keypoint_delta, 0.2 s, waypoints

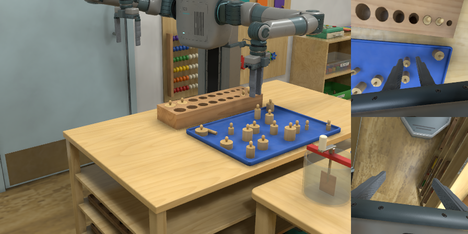R -241 414 2171, 0 100 0, 76 0 -66, 128. L 328 558 1753, 0 100 2, 67 -1 75, 34. Base. Camera 1432, 0 35 94, 100 1 0

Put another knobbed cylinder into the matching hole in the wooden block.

R500500500500500501500500501 L507522476502501497502500497 B500500500
